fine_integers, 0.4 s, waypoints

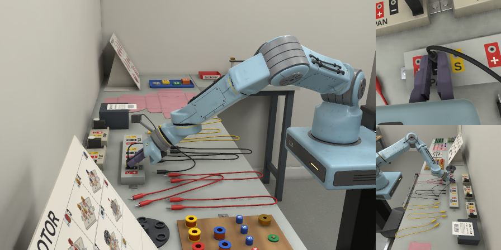R 721 86 47, 80 0 -60, 0 -100 0, 10. Base. Camera 711 1104 511, -14 -93 -33, -99 14 2
72100,8576,4697,-28088,80,-14054,1032,0,0,0

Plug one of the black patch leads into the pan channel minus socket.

72010,8603,4406,-28124,98,-13930,2532,0,15,0
